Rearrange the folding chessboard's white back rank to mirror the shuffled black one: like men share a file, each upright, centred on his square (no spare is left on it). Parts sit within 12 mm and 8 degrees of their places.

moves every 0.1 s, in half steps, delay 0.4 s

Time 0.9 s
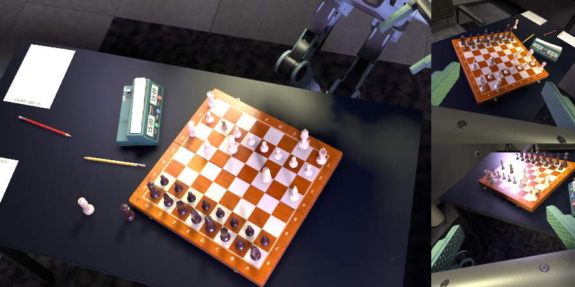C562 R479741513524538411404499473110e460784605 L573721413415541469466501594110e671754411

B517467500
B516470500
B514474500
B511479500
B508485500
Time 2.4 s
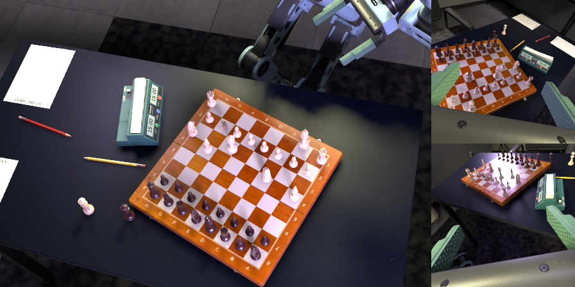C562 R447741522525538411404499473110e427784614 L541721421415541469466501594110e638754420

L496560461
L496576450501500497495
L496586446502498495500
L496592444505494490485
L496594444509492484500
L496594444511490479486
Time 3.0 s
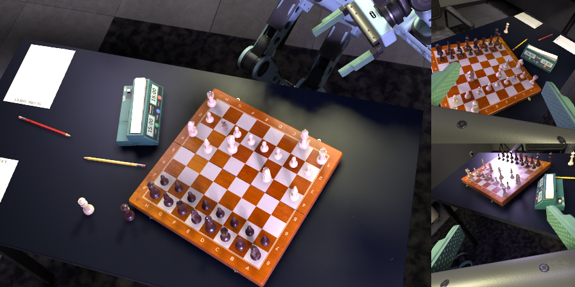C562 R446741522525538411404499473110e427784614 L540729416414541469466501594110e631767416

L499588451513488473500
L499578458516486468485
L500564466518486468500
L501556474516486468485e513444482
L503550480516486470500e505442481
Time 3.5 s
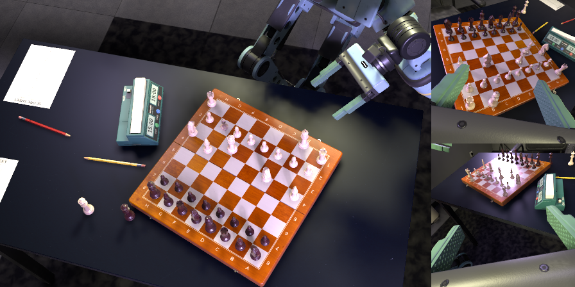C562 R446741522525538411404499473110e427784614 L539753401421552468461499592081e625788420

L504544481516486470485e496442478
L504540483518486468500e479458472
L503538486516486470491e463478471
L501536491513488473500e463494476
L500532496510492481500e473498485
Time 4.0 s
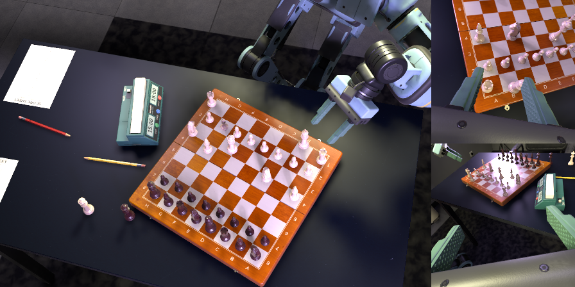C562 R446742522525538411404499473110e427784614 L538771392444577470450497586051e629777417

L501520497506496489500e486500492
L500508500
hold
hold
L502518499
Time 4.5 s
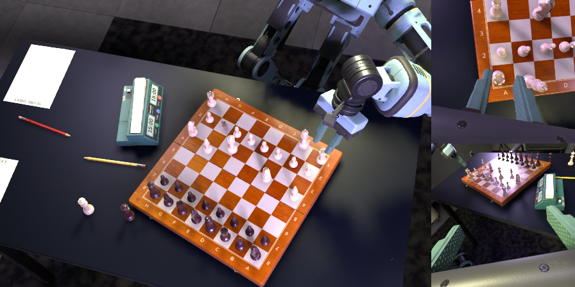C562 R446741522524538411404499473110e427784614 L539781389468592477440500580029e621771411

L504536500
L504540500
L500534500
L500526500500498500500
L500516500
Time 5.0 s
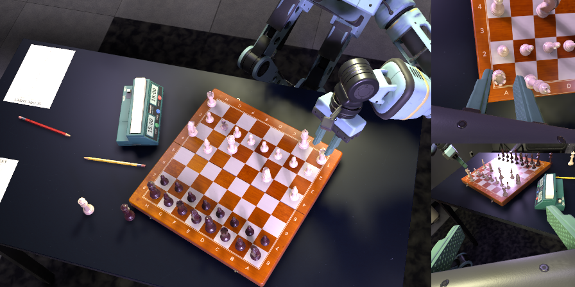C562 R446741522525538411404499473110e427784614 L539783389470593477440500580029e621771411

L500508500
hold
hold
L500498500500500500471
hold
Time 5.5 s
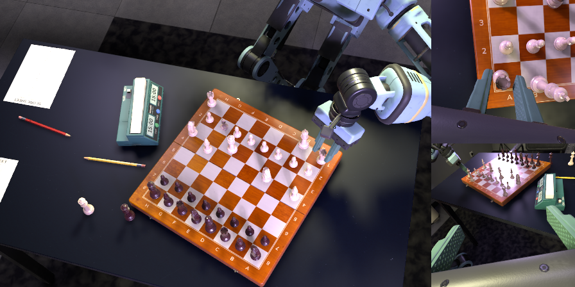C562 R446741522525538411404499473110e427784614 L539791389470593477439500579029e625772413

L500500500
hold
L500498500
L500484500
L498464501500502500500
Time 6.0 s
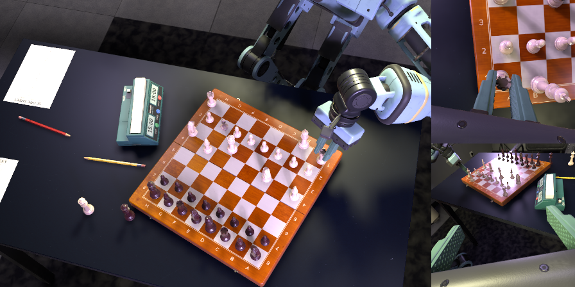C562 R446741522525538411404499473110e427784614 L539792389470593477439500579017e625772413

L496442501500506500500e479488484
L491426505500510500500e475472480
L482416513500516500500e467460474
L469416520500520500500e457456471
L451438534500520500500e448462471
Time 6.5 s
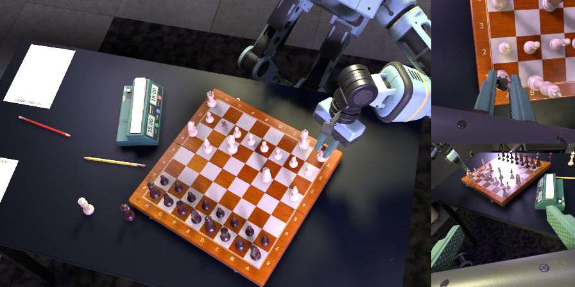C562 R447741522525538411404499473110e427784614 L539786389470593477440500580017e624772412

L435470544500520500500e445470474
L435514544500522500500e458490484
L444548539501522502500
L464572529501520502500
L480576516500518500500
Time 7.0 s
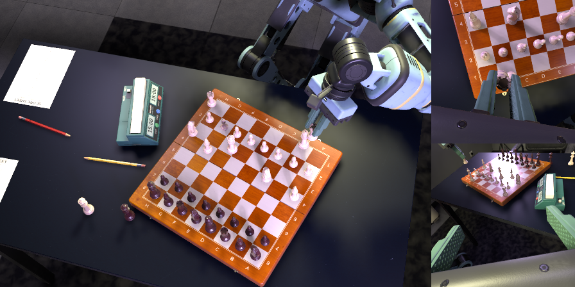C562 R447742522525538411404499473110e427784614 L531767395467593482453500588017e613762405

L494562507500514500500
L499544503
L498522501501502502500
L500508500
hold
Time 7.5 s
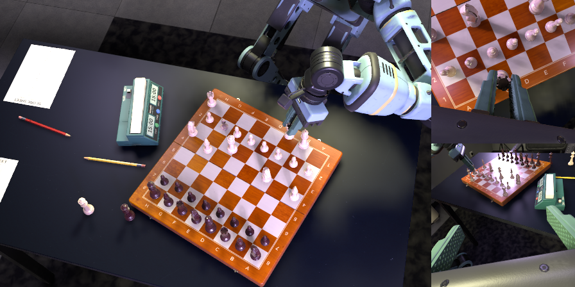C562 R446742522525538411404499473110e427784614 L520782403465593489470500596017e608765404

hold
L499514498
L497528499
L497528499
L500518500500500500510
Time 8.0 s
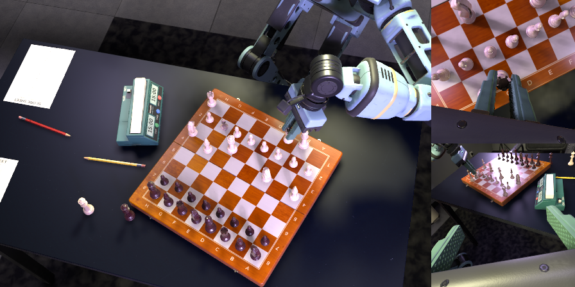C562 R446741522525538411404499473110e427784614 L520786403464593489472500596017e610767405

L500508500500500500509
L500502500
hold
hold
hold
